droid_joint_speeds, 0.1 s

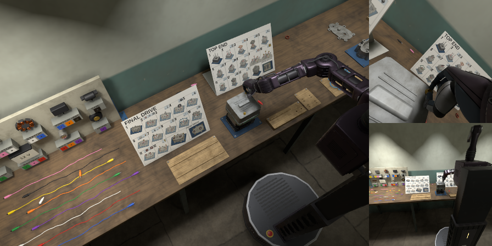R joints 78 10 -101 86 41 -74 92, 549 57 193, -1 0 -100, 100 -7 -1, 0, tips 14 30 90, 15 48 92, 6 38 53, -9 36 47, -18 35 43. Torso joints 798. Base. Camera -44 695 1407, 44 -19 -88, -49 -87 -5

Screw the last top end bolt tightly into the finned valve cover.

[0.03, -0.06, -0.08, -0.02, 0.01, -0.08, 0.17, 1.00, 0.000, 0.000, 0.000, 0.000, 0.000, 0.000, 0.000, 0.000, 0.000, 0.000, 0.000, 0.000, 0.000, 0.000, 0.000, 0.002, 0.000, 0.000, 0.00]
